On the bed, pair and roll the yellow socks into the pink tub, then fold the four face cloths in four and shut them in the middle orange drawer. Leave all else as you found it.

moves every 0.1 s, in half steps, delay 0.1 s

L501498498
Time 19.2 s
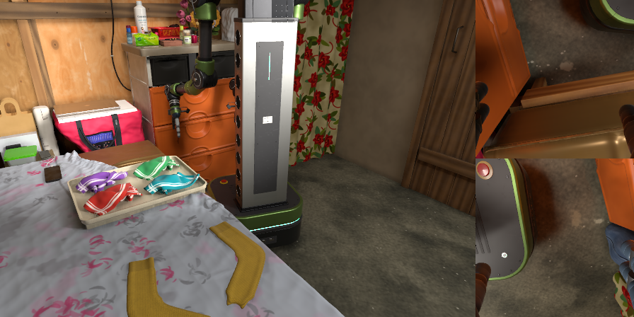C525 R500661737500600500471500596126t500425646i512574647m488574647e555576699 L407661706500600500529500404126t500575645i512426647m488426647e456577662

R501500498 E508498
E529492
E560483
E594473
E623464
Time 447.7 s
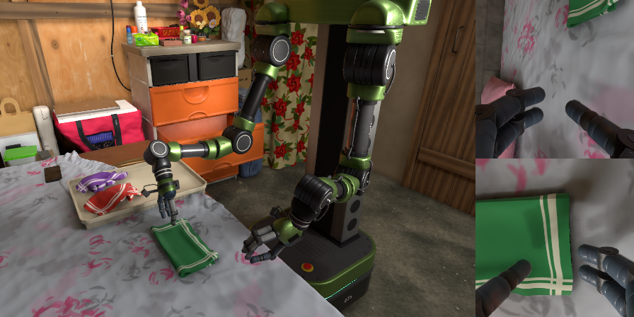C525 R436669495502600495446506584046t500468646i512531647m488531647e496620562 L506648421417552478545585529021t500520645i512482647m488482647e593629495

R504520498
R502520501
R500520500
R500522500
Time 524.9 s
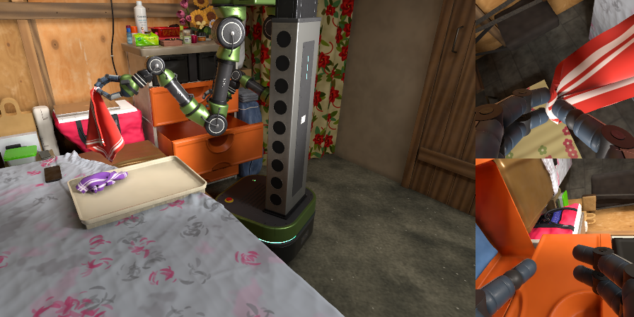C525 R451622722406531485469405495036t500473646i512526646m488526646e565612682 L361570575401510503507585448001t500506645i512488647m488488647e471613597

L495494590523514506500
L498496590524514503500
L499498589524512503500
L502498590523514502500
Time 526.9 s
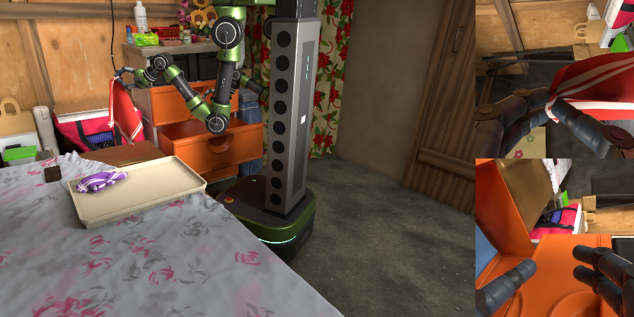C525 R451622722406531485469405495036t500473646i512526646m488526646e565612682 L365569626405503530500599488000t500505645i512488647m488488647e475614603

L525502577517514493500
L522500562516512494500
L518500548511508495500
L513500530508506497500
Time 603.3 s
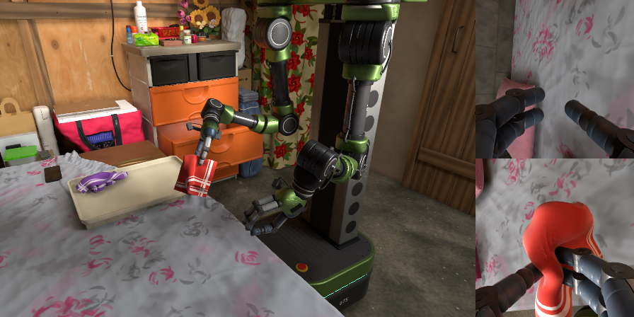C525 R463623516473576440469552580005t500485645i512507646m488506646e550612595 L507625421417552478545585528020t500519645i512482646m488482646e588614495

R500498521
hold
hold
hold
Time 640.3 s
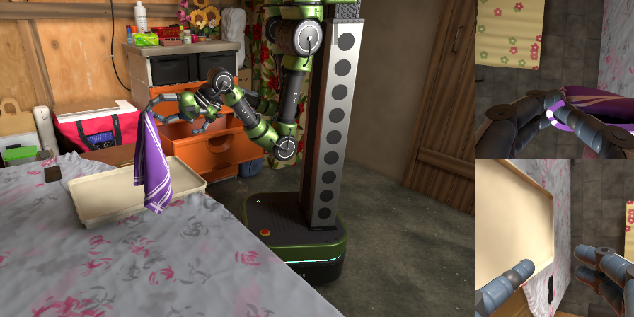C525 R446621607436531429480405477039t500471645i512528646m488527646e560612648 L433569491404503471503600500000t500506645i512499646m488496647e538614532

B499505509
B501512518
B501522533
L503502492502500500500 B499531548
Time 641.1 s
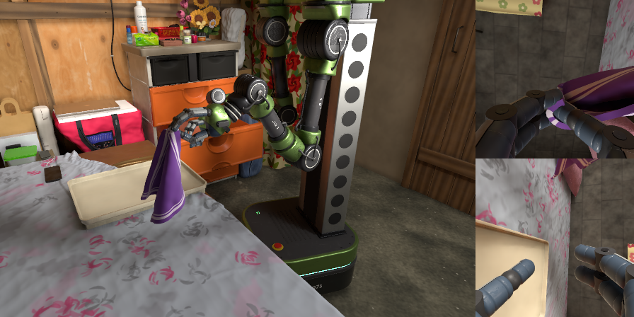C525 R450621555456531416486405473039t500471645i512528646m488527646e551612623 L466569440415503448503600502000t500506644i512499646m488497647e558614505

Lt500474484 B498545571
B498541564
B499535554
B499527542
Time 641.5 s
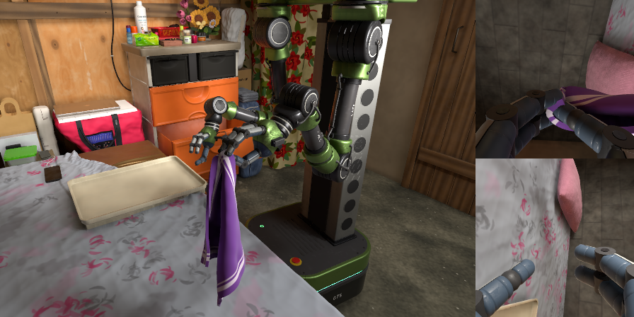C525 R462621517472531409491405470039t500471645i512528646m488527646e548612603 L500569406426503433502600502000t500506644i512499647m488497646e577614488

B500517528
B500507512
hold
hold
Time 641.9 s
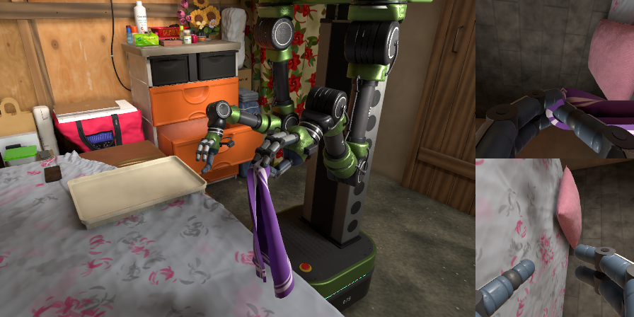C525 R466621507477531408493405470039t500471645i512528646m488527646e548612597 L509569399429503429502600502000t500506644i512499647m488497646e583614484

hold
hold
hold
hold
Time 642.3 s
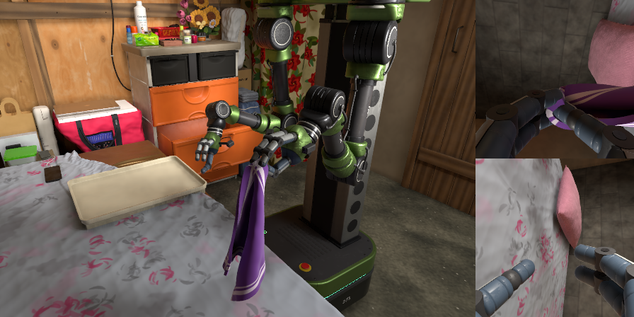C525 R466621508477531408493405470039t500471645i512528646m488527646e548612597 L509569399429503429502600502000t500506644i512499647m488497646e583614484

hold
hold
hold
hold
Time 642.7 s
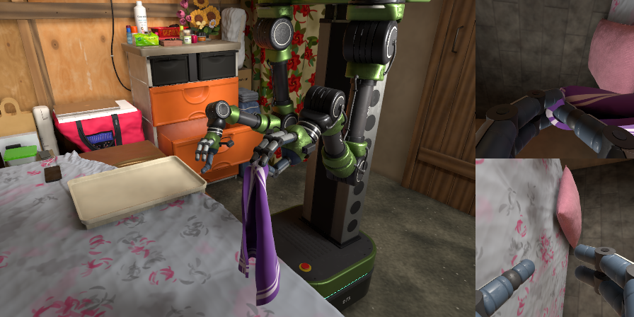C525 R466621508477531408493405470039t500471645i512528646m488527646e548612597 L509569399429503429502600502000t500506644i512499647m488497646e583614484

hold
hold
hold
hold
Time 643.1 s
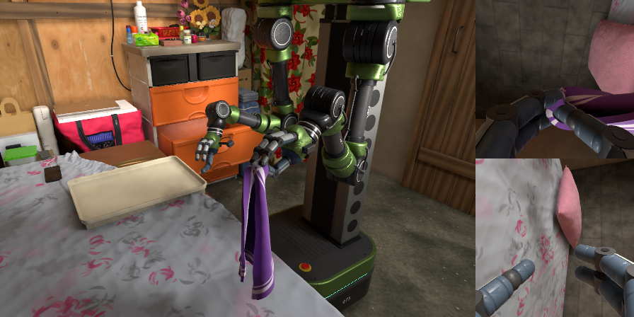C525 R466621508477531408493405470039t500471645i512528646m488527646e548612597 L509569399429503429502600502000t500506644i512499647m488497646e583614484

hold
hold
hold
hold
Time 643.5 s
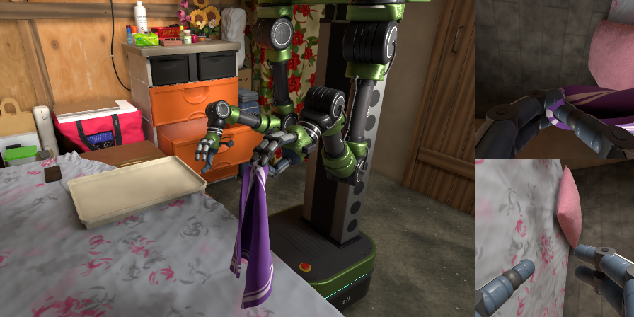C525 R466621508477531408493405470039t500471645i512528646m488527646e548612597 L509569399429503429502600502000t500506644i512499647m488497646e583614484

hold
hold
hold
hold
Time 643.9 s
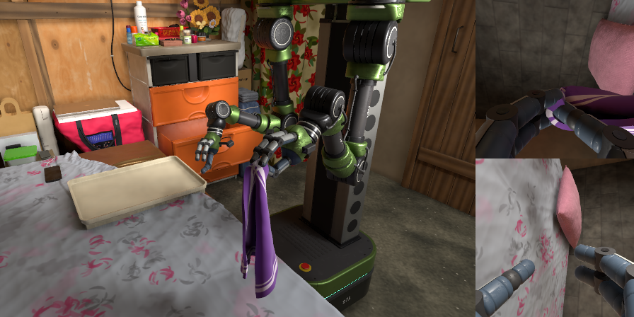C525 R466621508477531408493405470039t500471645i512528646m488527646e548612597 L509569399429503429502600502000t500506644i512499647m488497646e583614484

hold
hold
hold
hold
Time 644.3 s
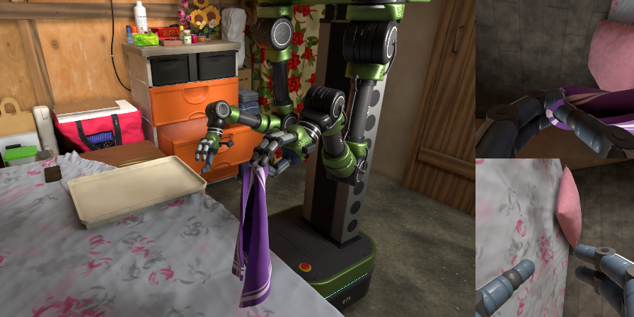C525 R466621508477531408493405470039t500471645i512528646m488527646e548612597 L509569399429503429502600502000t500506644i512499647m488497646e583614484

hold
hold
hold
hold
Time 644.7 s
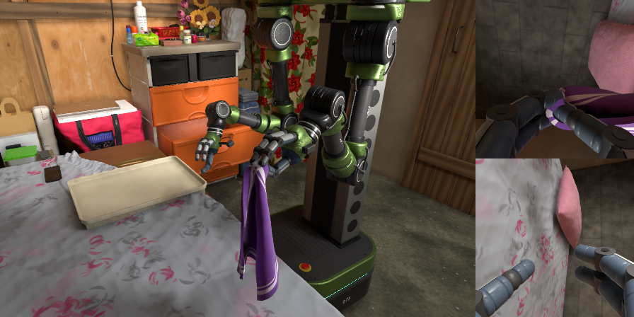C525 R466621508477531408493405470039t500471645i512528646m488527646e548612597 L509569399429503429502600502000t500506644i512499647m488497646e583614484

hold
hold
hold
hold
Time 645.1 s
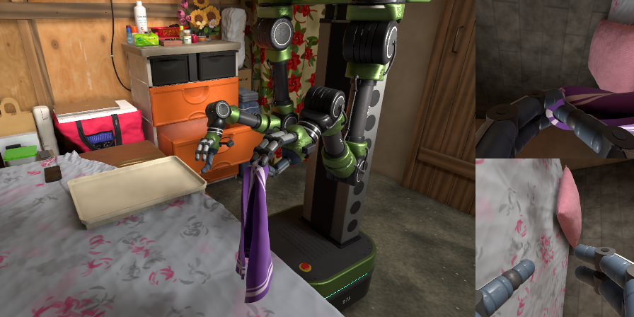C525 R466621508477531408493405470039t500471645i512528646m488527646e548612597 L509569399429503429502600502000t500506644i512499647m488497646e583614484

L494498506500504500500
L485500512500508500500
L474500519501514498500
L465502526499518497500
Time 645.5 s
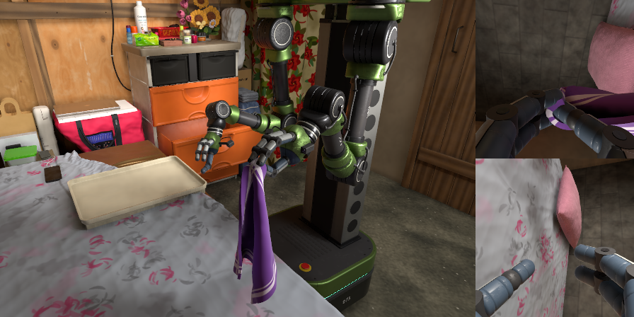C525 R466621508477531408493405470039t500471645i512528646m488527646e548612597 L507569401427504432503600502000t500506644i512499647m488497646e583614484

L460502532500522496500
L455502536500524496500
L454502537502526497500
L453502539502526497500
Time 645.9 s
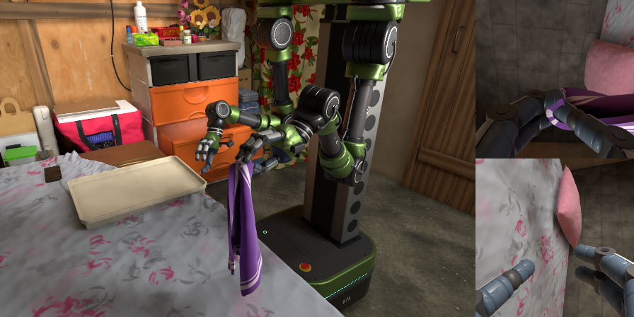C525 R466621508477531408493405470039t500471645i512528646m488527646e548612597 L499570406419506442505600502000t500506644i512499647m488497646e581613482

L453504542502528497500
L453502542500528496500
L455502543500528496500
L457502544499528497500
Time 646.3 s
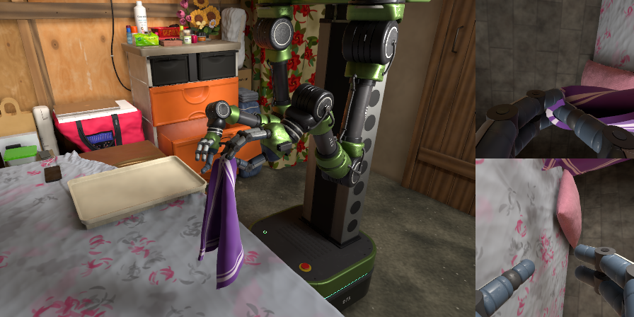C525 R466621508477531408493405470039t500471645i512528646m488527646e548612597 L491571413411508454508600502000t500506644i512499646m488497647e578613480

L460504546501528498500
L462504547501528498500
L461502549502528497500
L464502548500528496500
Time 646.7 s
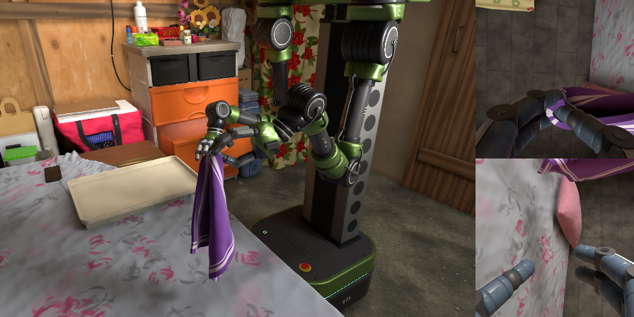C525 R466621508477531408493405470039t500471645i512528646m488527646e548612597 L484572420406509468509600501000t500506644i512499646m488497647e576612479

L464502548499528497500
L465504549499528497500
L465504549501528498500
L465502549501528498500
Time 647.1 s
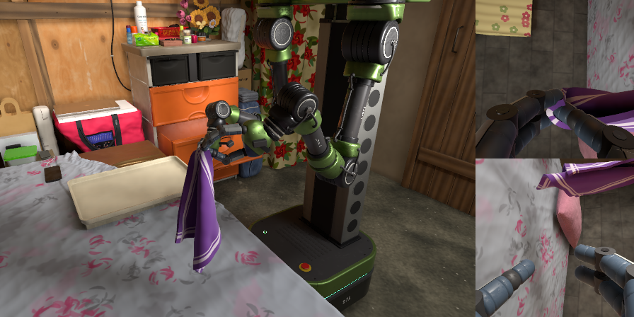C525 R466621508477531408493405470039t500471645i512528646m488527646e548612597 L478572428402511483511599500000t500506644i512500646m488497647e574612478

L465502549501528498500
L465504549501528498500
L468504548501528498500
L468502548502528497500
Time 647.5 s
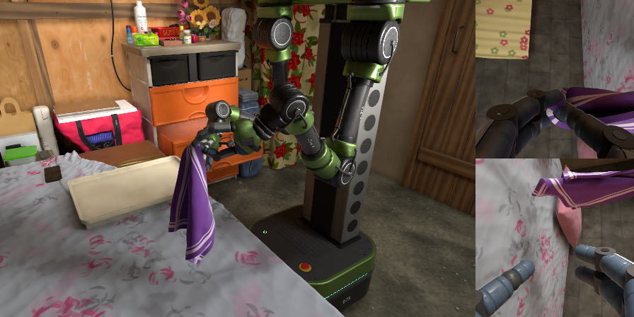C525 R466621508477531408493405470039t500471645i512528646m488527646e548612597 L472573436401512498512599499000t500506644i512500646m488497647e571611476

L472502546502526497500
L473502544501524498500
L477502538501520498500
L482500529501516498500
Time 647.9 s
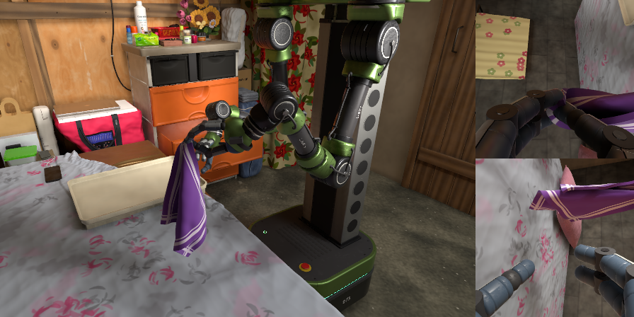C525 R466621508477531408493405470039t500471645i512528646m488527646e548612597 L467574443402514512514599498000t500506644i512500646m488497647e567610475

L490500517501512498500
L496500510
hold
hold
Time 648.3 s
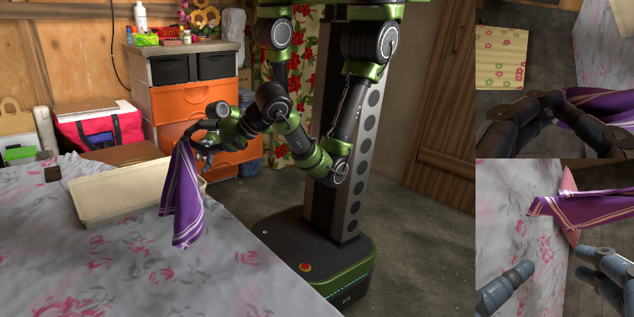C525 R466621508477531408493405470039t500471645i512528646m488527646e548612597 L466574446403515517514599498000t500506644i512500646m488497647e566609474

hold
hold
hold
hold
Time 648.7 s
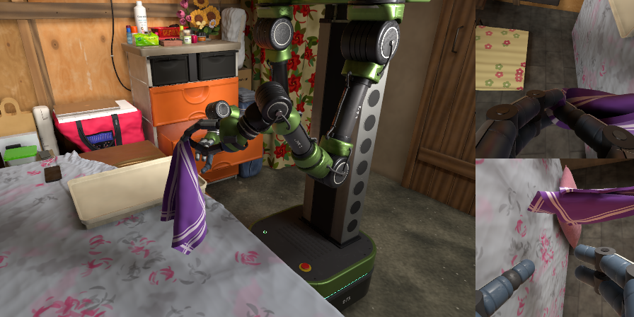C525 R466621508477531408493405470039t500471645i512528646m488527646e548612597 L466574446403515517514599498000t500506644i512500646m488497647e566609474

hold
hold
hold
hold
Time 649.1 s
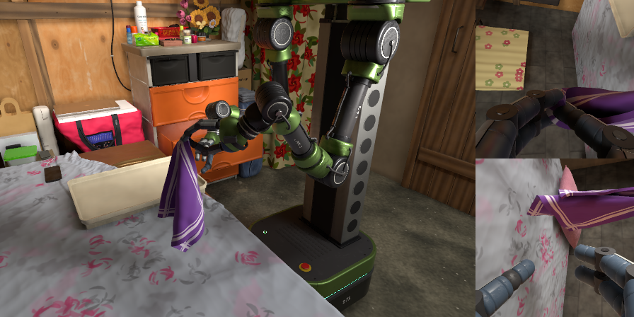C525 R466621508477531408493405470039t500471645i512528646m488527646e548612597 L466574446403515517514599498000t500506644i512500646m488497647e566609474

hold
hold
hold
hold
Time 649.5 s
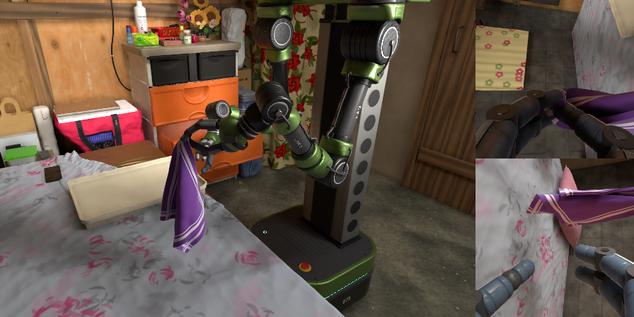C525 R466621508477531408493405470039t500471645i512528646m488527646e548612597 L466574446403515517514599498000t500506644i512500646m488497647e566609474

hold
hold
hold
hold
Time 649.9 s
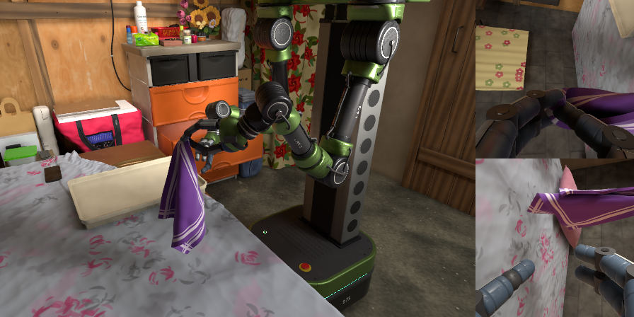C525 R466621508477531408493405470039t500471645i512528646m488527646e548612597 L466574446403515517514599498000t500506644i512500646m488497647e566609474

hold
hold
hold
hold
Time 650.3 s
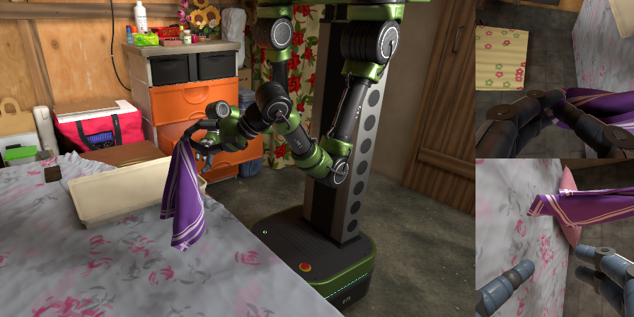C525 R466621508477531408493405470039t500471645i512528646m488527646e548612597 L466574446403515517514599498000t500506644i512500646m488497647e566609474

hold
hold
hold
hold
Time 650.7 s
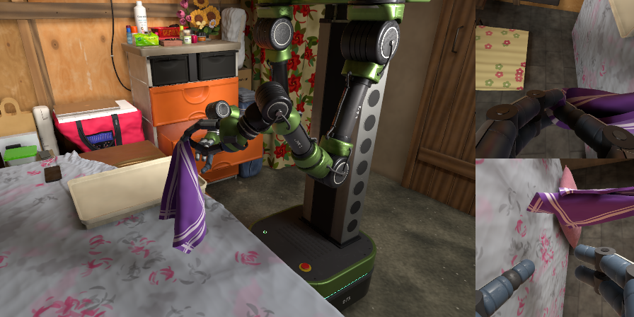C525 R466621508477531408493405470039t500471645i512528646m488527646e548612597 L466574446403515517514599498000t500506644i512500646m488497647e566609474

hold
hold
hold
hold
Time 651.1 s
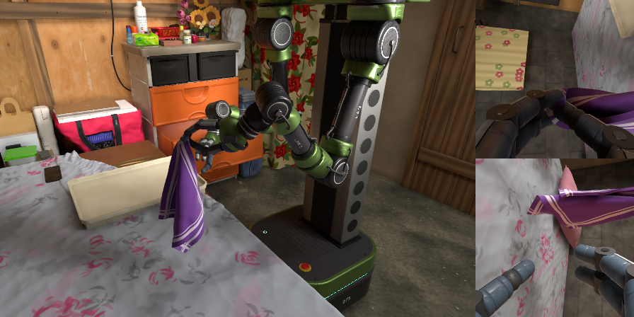C525 R466621508477531408493405470039t500471645i512528646m488527646e548612597 L466574446403515517514599498000t500506644i512500646m488497647e566609474

hold
R498500496496496500500t500494500i500506500m500506500 L502498501501502503500
R494502491491492499500t500492500i500508500m500509500 L503498502501504503500
R491506485487488499500 L505498503501508506500
R486506480481484500500 L507496504501510506500
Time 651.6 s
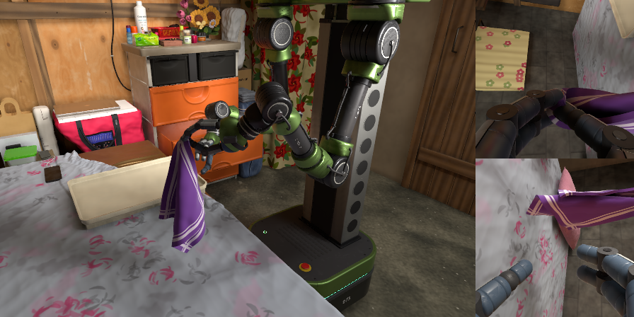C525 R466622507479528406493404473050t500466645i512533646m488533646e547613596 L466574446403514518513599498000t500506644i512500646m488497647e566609474

R484508476477482500500 L507496504503514507500
R482510472472480499500 L508496502503514507500
R480510471471480498500 L507496504503516507500
R480510471471480498500 L509496505503516507500
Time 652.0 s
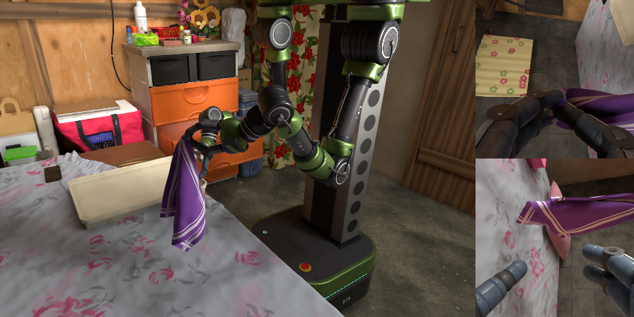C525 R463623502489516402495401485055t500463645i512535646m488536646e543614593 L467574446404510525510599498000t500506644i512500646m488497647e567609473

R482508472471480498500 L509496505503516507500
R483508471469482500500 L509496505503516507500
R484508469469482500500 L507494504502516508500
R484510469468484502500 L508494502502516508500
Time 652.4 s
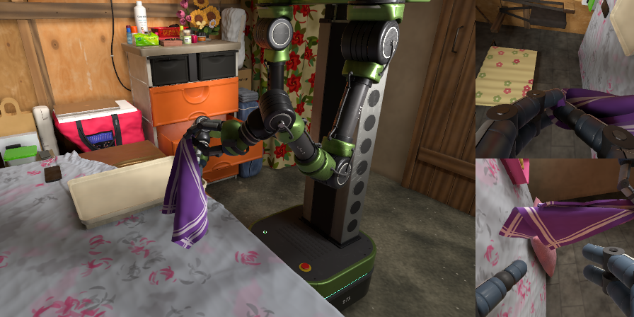C525 R461624497500499400494400501055t500463645i512536646m488536646e536614589 L468573447406506533506600499000t500506644i512500646m488497647e567609472

R484510469468484499500 L508496502502516508500
R483510466467486501500 L509496505505516508500
R483508466466488498500 L509496505505516508500
R484508465465490500500 L509496505505516508500
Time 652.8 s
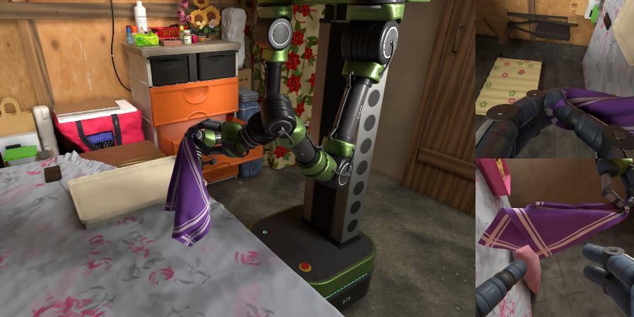C525 R458626492509481402493402519055t500463645i512536646m488536646e529614586 L469572448409501542502600501000t500506644i512500646m488497647e567609471

R485508463465492500500 L509496505502518508500
R486510461465494500500 L509496505502520508500
R487510457465498500500 L509496505504520509500
R488510455466500498500 L509494505504520509500
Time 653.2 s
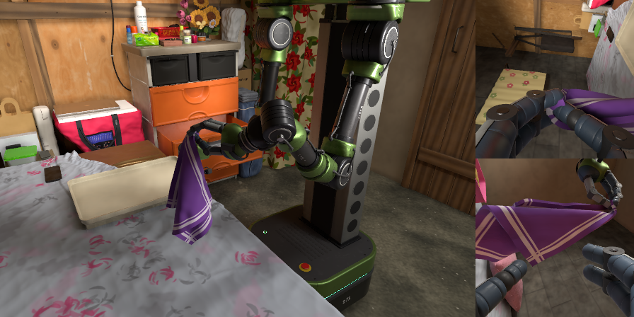C525 R456627486514462409491408537055t500463645i512536646m488536646e521614581 L470572449414497550498600502000t500506644i512500646m488497647e567608469

R488508455468504499500 L509494505504520509500
R489508456469506500500 L510494506504520509500
R491506461474506500500 L509496505505518508500
R494506468481506500500 L507496504503514507500
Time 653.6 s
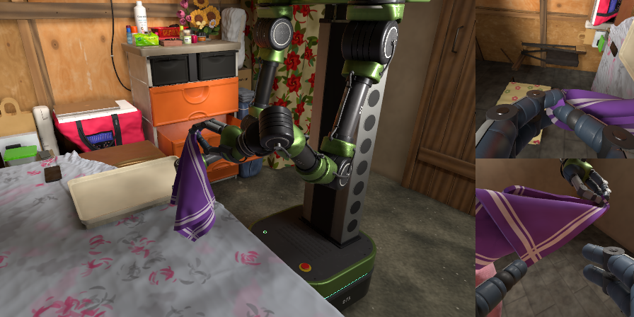C525 R454628478512445417491416554055t500463645i512536646m488536646e513612576 L472571450420492559493600505000t500506644i512500646m488497647e566607467

R496502479488504500500
hold
L503498502
hold
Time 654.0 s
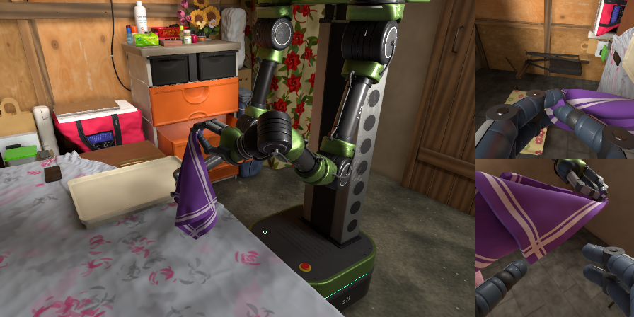C525 R453628475510440421492420560055t500463645i512536646m488536646e511611573 L472571450423489563491599506000t500506644i512500646m488497647e566607467

hold
hold
hold
hold
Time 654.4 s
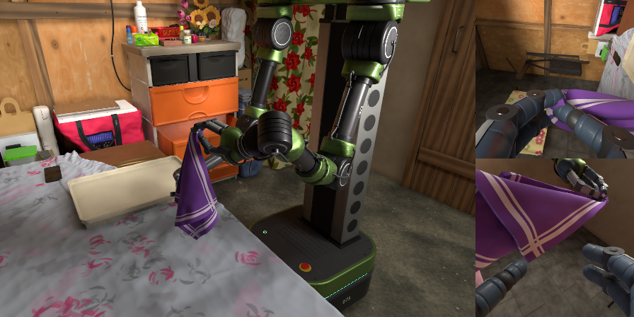C525 R453628475510440421492420560055t500463645i512536646m488536646e511611573 L472571450423489563491599506000t500506644i512500646m488497647e566607467

hold
hold
hold
hold
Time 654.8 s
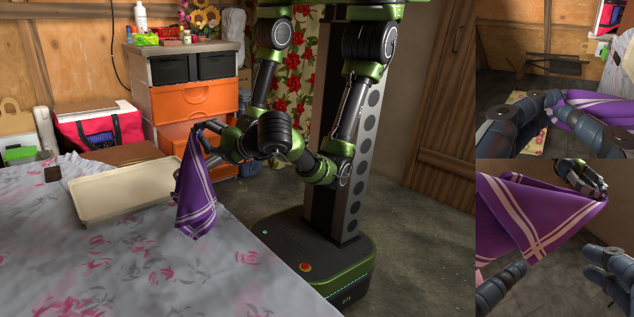C525 R453628475510440421492420560055t500463645i512536646m488536646e511611573 L472571450423489563491599506000t500506644i512500646m488497647e566607467

hold
hold
hold
hold
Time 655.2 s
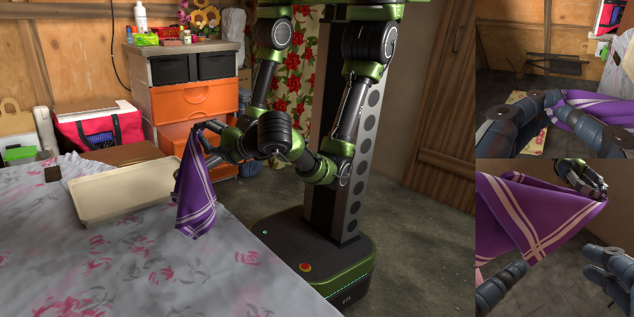C525 R453628475510440421492420560055t500463645i512536646m488536646e511611573 L472571450423489563491599506000t500506644i512500646m488497647e566607467

hold
hold
hold
hold
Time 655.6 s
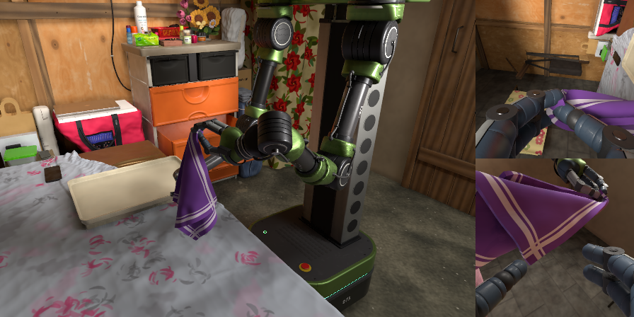C525 R453628475510440421492420560055t500463645i512536646m488536646e511611573 L472571450423489563491599506000t500506644i512500646m488497647e566607467

hold
hold
hold
hold
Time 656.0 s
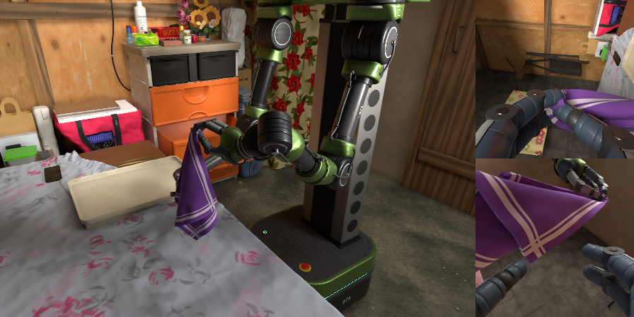C525 R453628475510440421492420560055t500463645i512536646m488536646e511611573 L472571450423489563491599506000t500506644i512500646m488497647e566607467

hold
hold
hold
hold
